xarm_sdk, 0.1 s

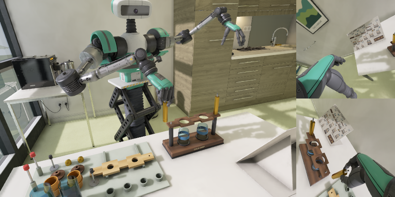R 477 -153 1018, -1 0 -100, 97 23 -1, 7, tips 15 32 124, 16 63 125, 6 45 63, -10 43 56, -22 42 51. L 410 489 1205, -1 0 -100, -100 1 1, 96, tips 15 12 123, 21 -106 124, 4 -106 125, -13 -107 122, -28 -104 102. Base. Camera 952 -597 1309, -74 55 -38, 62 79 -5
right.set_servo_cartesian([477.1, -152.6, 1017.8, -179.4, 0.0, 103.5])
right.set_gripper_position(64)
right.move_thumb(15.3, 31.8, 124.1)
right.move_index(16.2, 62.7, 125.4)
right.move_middle(6.5, 45.3, 62.8)
right.move_ring(-9.6, 43.0, 55.7)
right.move_little(-21.8, 41.8, 50.5)
left.set_servo_cartesian([410.4, 489.2, 1205.0, 179.7, 0.0, -90.5])
left.set_gripper_position(850)
left.move_thumb(15.1, 12.0, 123.1)
left.move_index(21.1, -105.7, 124.2)
left.move_middle(4.0, -106.2, 125.3)
left.move_ring(-12.5, -106.9, 121.6)
left.move_little(-28.1, -104.4, 102.2)
base.move(0.0, 0.0, 0.0)

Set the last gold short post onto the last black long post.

right.set_servo_cartesian([474.2, -127.0, 1028.5, -179.4, 0.0, 104.5])
right.set_gripper_position(0)
right.move_thumb(17.3, 51.5, 117.2)
right.move_index(18.9, 42.7, 118.3)
right.move_middle(6.5, 44.6, 63.6)
right.move_ring(-9.7, 43.2, 55.6)
right.move_little(-21.5, 41.8, 50.5)
left.set_servo_cartesian([410.3, 489.3, 1205.2, 179.7, 0.0, -90.5])
